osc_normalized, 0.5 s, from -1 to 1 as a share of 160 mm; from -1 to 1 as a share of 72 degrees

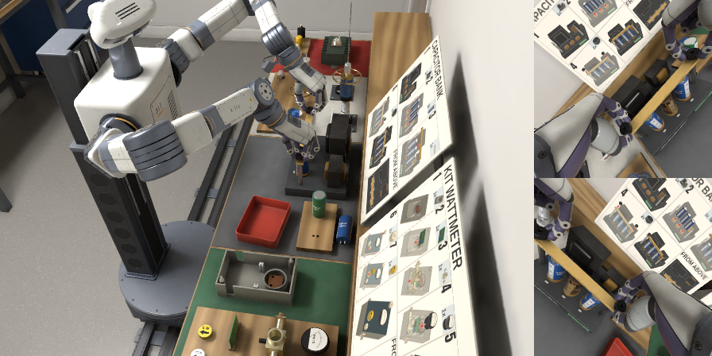R 523 -82 144, 0 -1 -100, 99 16 0, 16, tips 16 30 124, 24 60 125, 6 61 125, -9 40 59, -21 39 54. L 524 120 144, -1 -1 -100, -96 28 0, 16, tips 14 -29 124, 24 -60 126, 6 -61 125, -10 -40 61, -21 -39 55. Base. Camera 673 -1024 986, -18 70 -69, 98 19 -7

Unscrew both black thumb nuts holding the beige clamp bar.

[0.000, 0.000, 0.001, 0.000, 0.000, 0.638, 0.99, 0.000, 0.000, 0.000, 0.000, 0.000, 0.000, 0.000, 0.000, 0.000, -0.003, 0.003, -0.008, -0.001, 0.005, -0.009, 0.001, -0.003, 0.001, 0.006, -0.001, 0.619, 0.99, 0.000, 0.000, 0.000, 0.000, 0.000, 0.000, 0.000, 0.000, 0.000, 0.001, -0.002, -0.017, -0.003, -0.003, -0.014, 0.000, 0.000, 0.000]
